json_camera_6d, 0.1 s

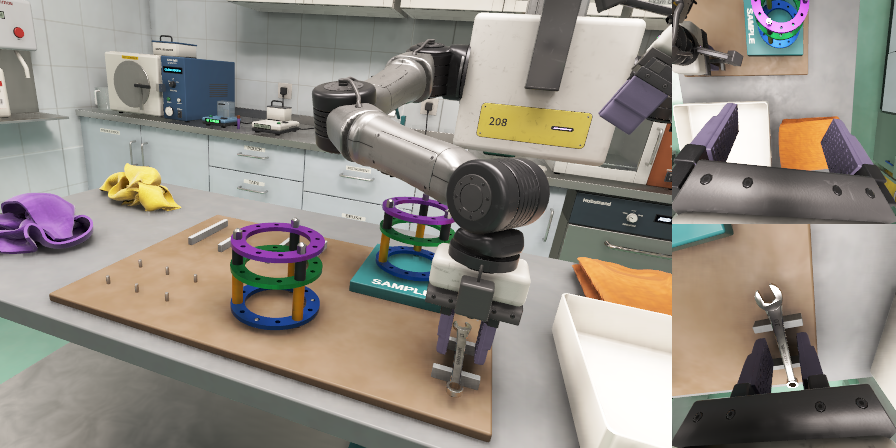R 144 133 475, -9 93 34, 93 20 -30, 30. L 350 -134 518, -47 73 50, 50 -24 83, 94. Camera 317, 8 -94 -34
{"right": {"position": [0.144, 0.133, 0.475], "rotation": [0.348, -0.294, 0.890, 0.933, 0.200, -0.299], "gripper": 0.030}, "left": {"position": [0.350, -0.134, 0.518], "rotation": [-0.726, -0.638, 0.257, 0.505, -0.241, 0.829], "gripper": 0.094}}

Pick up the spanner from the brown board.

{"right": {"position": [0.143, 0.138, 0.477], "rotation": [0.348, -0.293, 0.891, 0.934, 0.192, -0.301], "gripper": 0.030}, "left": {"position": [0.350, -0.134, 0.517], "rotation": [-0.726, -0.638, 0.257, 0.505, -0.241, 0.829], "gripper": 0.094}}
